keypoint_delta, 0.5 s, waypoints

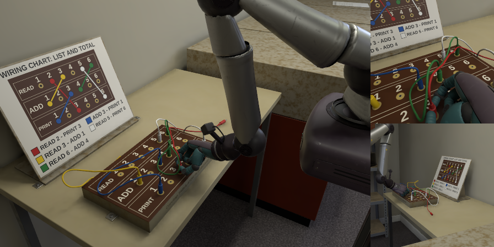R -19 561 662, -64 74 -20, -31 0 95, 1, tips 19 35 106, 18 58 109, 6 45 63, -10 43 56, -22 42 51. Base. Camera 612, 0 52 85, 100 0 0

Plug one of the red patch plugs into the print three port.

R516486505503499494499499507t499496500i499506499m500499505r500498504l500500503 B500500500
